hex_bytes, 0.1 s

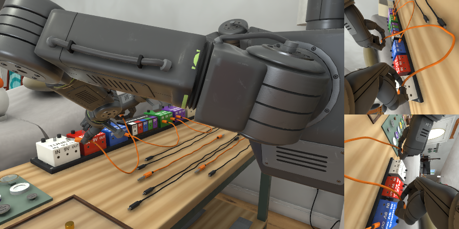R -174 233 857, -21 77 61, -94 0 -33, 0, tips 15 31 90, 16 45 92, 5 38 54, -8 36 48, -18 34 44. L -261 265 716, -64 76 4, -7 -1 -100, 0, tips 14 -30 91, 16 -45 92, 6 -37 54, -9 -35 48, -18 -35 44. Base. Camera 1135, 0 25 97, 100 1 0

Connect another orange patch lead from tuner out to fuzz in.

81F83F8387797F6772FFF8008008008008008008008008008008008008008008008267BC84A8948018A9FFF800800800800800800800800800800800800800800800800800800
